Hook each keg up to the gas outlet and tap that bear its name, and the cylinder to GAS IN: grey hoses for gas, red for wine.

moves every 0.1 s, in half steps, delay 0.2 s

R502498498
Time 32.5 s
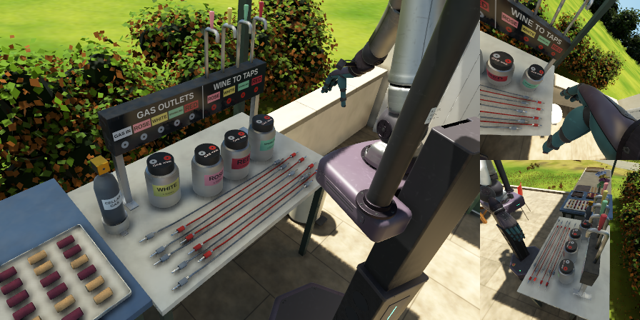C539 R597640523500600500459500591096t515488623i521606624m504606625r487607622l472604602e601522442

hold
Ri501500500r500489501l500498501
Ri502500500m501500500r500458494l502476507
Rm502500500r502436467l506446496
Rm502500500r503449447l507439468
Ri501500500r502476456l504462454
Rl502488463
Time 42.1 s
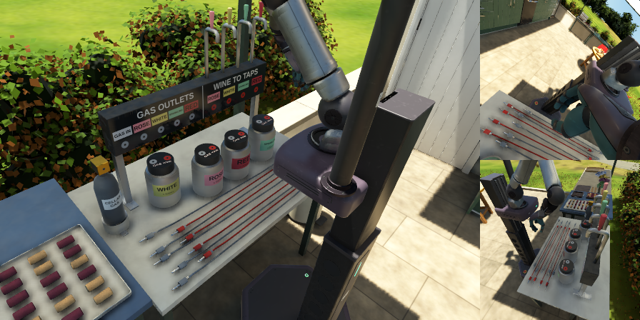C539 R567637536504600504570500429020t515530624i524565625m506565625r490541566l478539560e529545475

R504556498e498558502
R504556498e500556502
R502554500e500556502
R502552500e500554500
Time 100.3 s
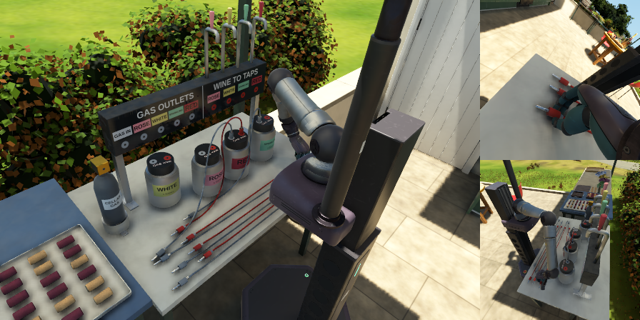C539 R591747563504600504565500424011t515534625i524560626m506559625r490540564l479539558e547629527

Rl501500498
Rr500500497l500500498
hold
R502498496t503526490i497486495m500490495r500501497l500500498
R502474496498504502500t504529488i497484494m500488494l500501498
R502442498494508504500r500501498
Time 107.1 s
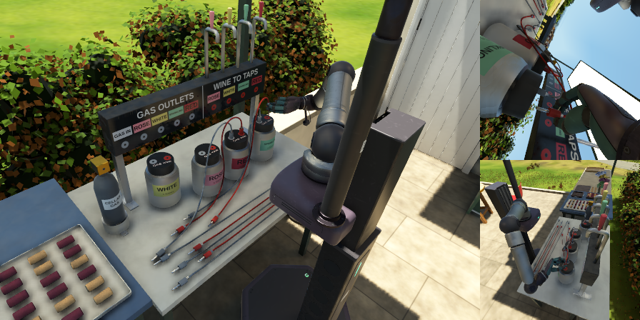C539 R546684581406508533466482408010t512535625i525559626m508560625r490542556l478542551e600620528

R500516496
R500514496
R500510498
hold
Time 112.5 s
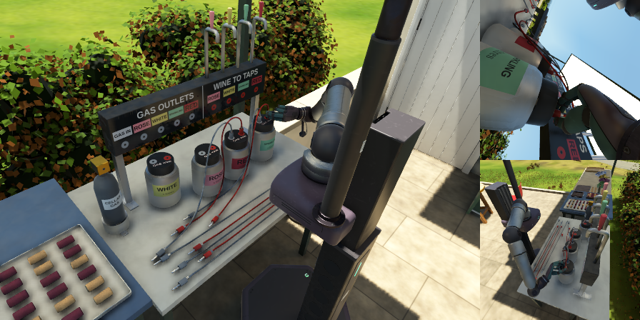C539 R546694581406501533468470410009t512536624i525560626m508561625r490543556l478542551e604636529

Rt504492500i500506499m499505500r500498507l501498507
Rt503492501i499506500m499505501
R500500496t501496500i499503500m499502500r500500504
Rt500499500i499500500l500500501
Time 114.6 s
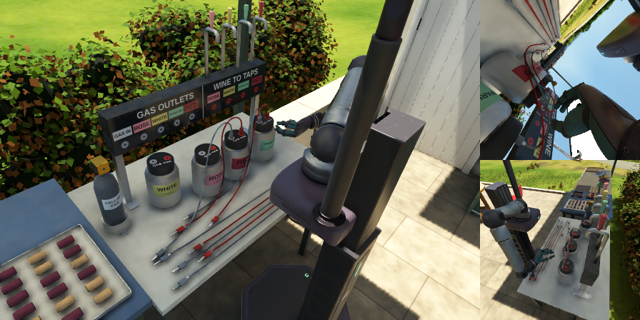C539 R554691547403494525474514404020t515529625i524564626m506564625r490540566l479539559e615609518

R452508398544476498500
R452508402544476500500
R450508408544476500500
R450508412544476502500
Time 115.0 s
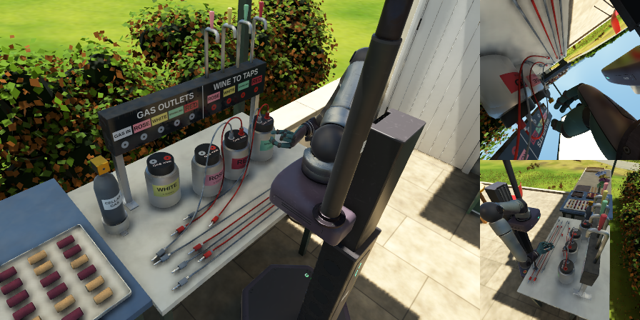C539 R546692529401490512485538409020t515529625i524564626m506565625r490540566l479539559e614602515

R450506416544476502500
R450506420542476504500
R450506424542476504500e486484496
R450508426542474504500e486488498
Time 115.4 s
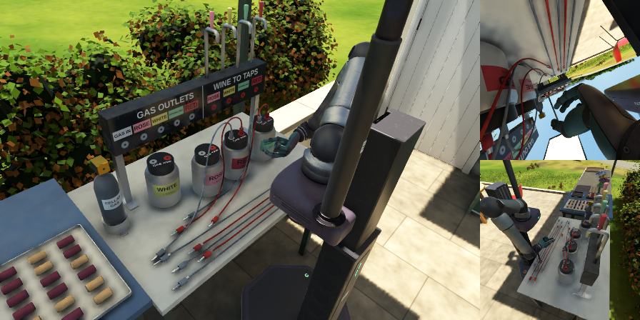C539 R537694512401488494497563422020t515529625i524564626m506565625r490540566l479539559e610597514

R450508430542474504500
R450506432542474506500
R450506434542476506500
R448506436542476506500
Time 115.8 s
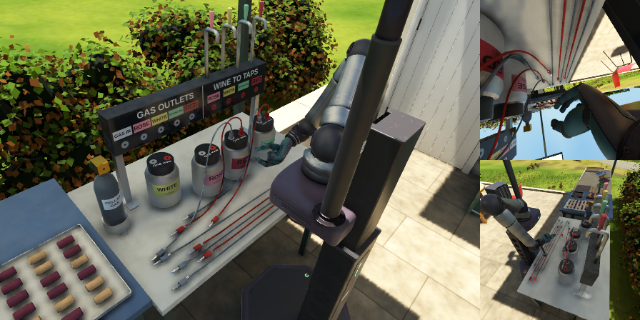C539 R529695501403488479504578437020t515529625i524564626m506565625r490540566l479539559e609595514

R448508438542476506500
R450508440542474506500
R450508440542474506500
R450506442542474506500
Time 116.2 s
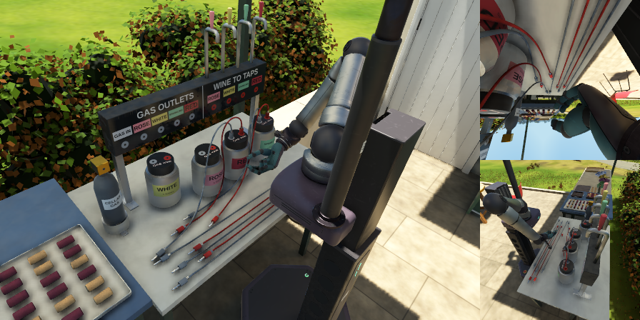C539 R521697490407492463509591458020t515529625i524564626m506565625r490540566l479539559e606595515

R450506442542476508500
R450506444542476508500
R450508444542474506500
R450508446540474506500
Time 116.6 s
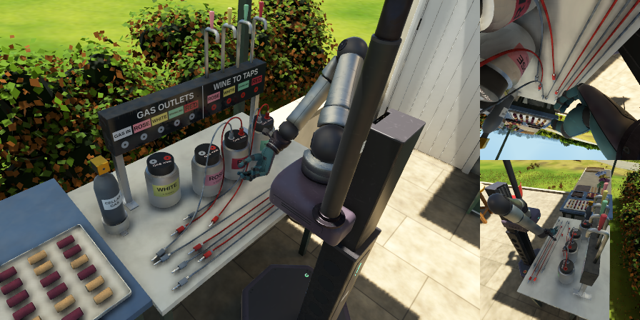C539 R513698480414499449509598482020t515529625i524564626m506565625r490540566l479539559e601596517

R448508446540474506500
R448508448542474506500
R450508446542474506500
R450510446542474504500
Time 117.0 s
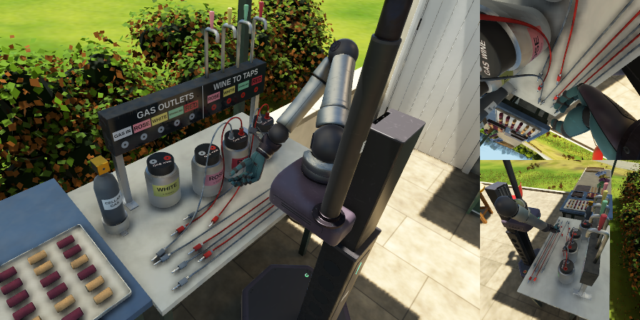C539 R505700470423509437506600507020t515529625i524564626m506565625r490540566l479539559e594599521

R450510448540476504500
R448510448542474504500
R448512448542474504500
R448512448542474504500
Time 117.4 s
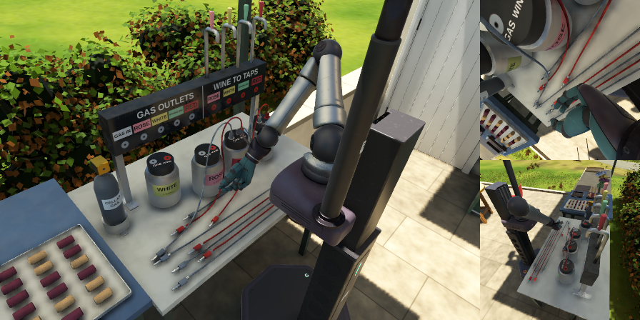C539 R496703462432523430501595531020t515529625i524564626m506565625r490540566l479539559e581600524

R448512448540474504500
R450512448540474502500
R448514450542474502500
R448516450542474500500e360456403
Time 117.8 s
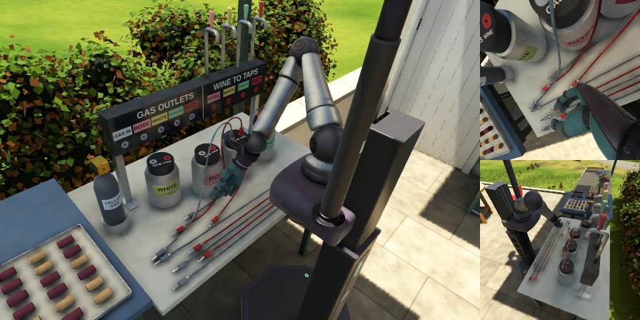C539 R487706452444540428491584554020t515529625i524564626m506565625r490540566l479539559e554597518

R448516450542474500500
R450516450542474500500
R450518450542474498500
R450520450542472498500
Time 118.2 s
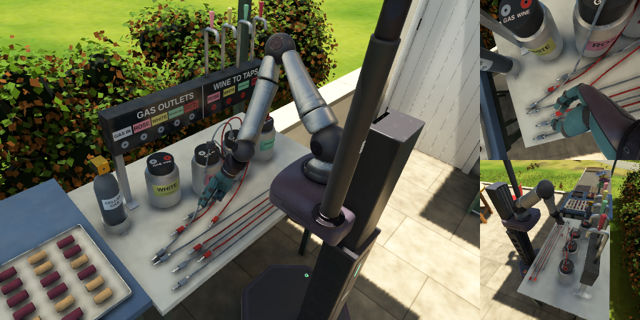C539 R479709445453555431483571568020t515529625i524564626m506565625r490540566l479539559e537592507

R450520452540472496500
R450522452540472496500
R452524452540474496500
R454526452542474496500
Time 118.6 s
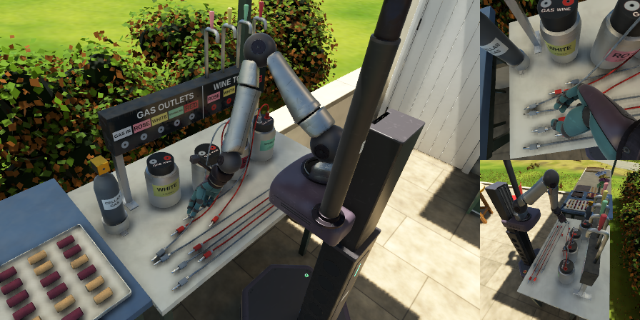C539 R470714437466573440470552580020t515529625i524564626m506565625r490540566l479539559e517587481

R456528454542474494500
R456530456542472494500
R458534458540472492500
R458536460540472492500
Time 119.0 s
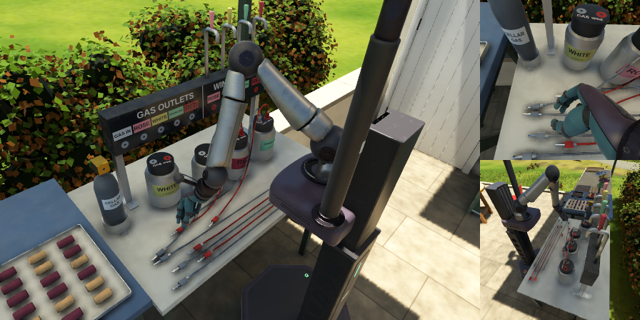C539 R463718430475584453460536585020t515529625i524564626m506565625r490540566l479539559e510587466

R468530466534478494500
R480518478522486496500
R494508490
hold
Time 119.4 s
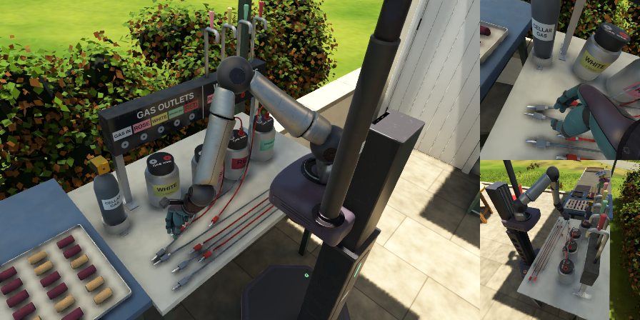C539 R456725424486595471447518583020t515529625i524564626m506565625r490540566l479539559e503594450

hold
hold
hold
hold
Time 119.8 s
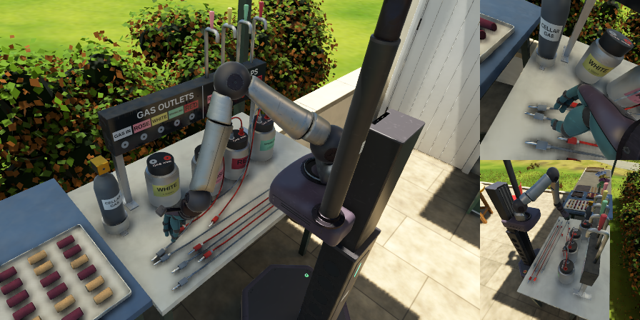C539 R455726423487595473446516583020t515529625i524564626m506565625r490540566l479539559e502594449

R502498502
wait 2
R492512490512490498500
R480528478524482494500
R474544472532476492500
R476552472534474492500
R482556480530478492500
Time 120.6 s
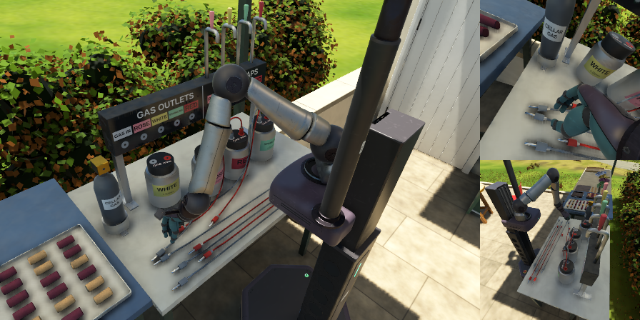C539 R454727422489597478443512581020t515529625i524564626m506565625r490540566l479539559e501597447

R488554486522482494500
R494540492
R498520496506494500500
hold
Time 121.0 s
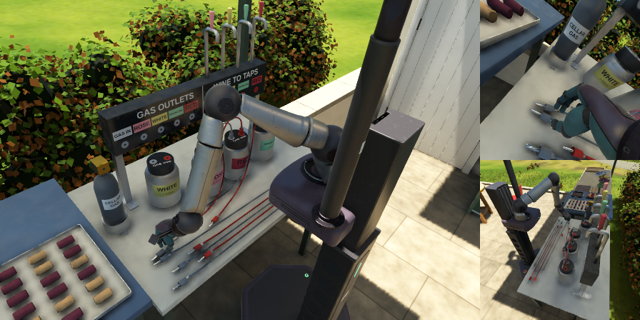C539 R450737419496600494433502574020t515529625i524564626m506565625r490540566l479539559e497607438

R502500500
hold
hold
R504512500
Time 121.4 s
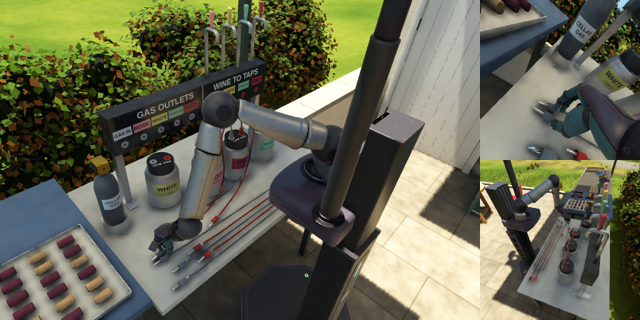C539 R450739419496600496431500573020t515529625i524564626m506565625r490540566l479539559e496609436

R504524500500502500500
R504530500
R504528500
R506520498
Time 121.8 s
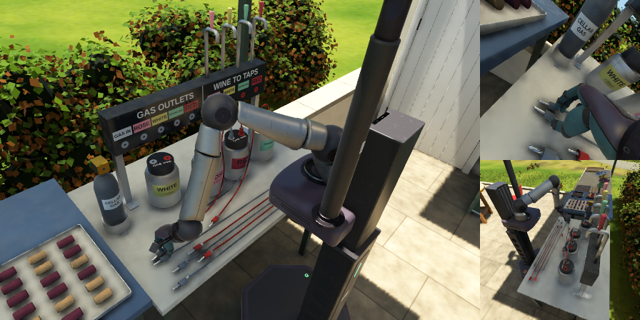C539 R450742419496600496432500573020t515529625i524564626m506565625r490540566l479539559e495612436

R506510496
R508504494
R510502492
R510508492
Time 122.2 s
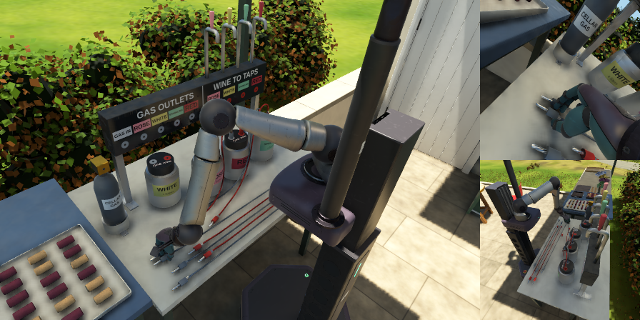C539 R450745418496600496432500573020t515529625i524564626m506565625r490540566l479539559e494614435

R508514496
R504514498
R502512500
hold
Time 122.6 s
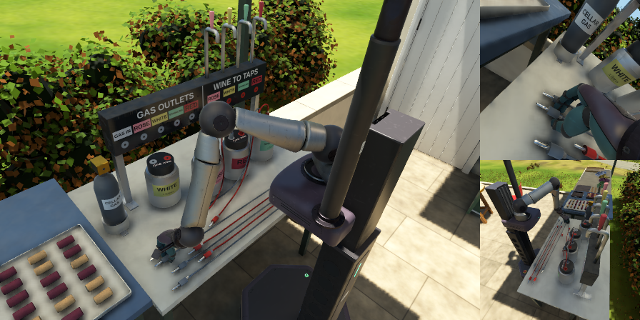C539 R452747417496600497432500573020t515529625i524564626m506564625r490540566l479539559e494615434

hold
hold
Rm501500501
hold
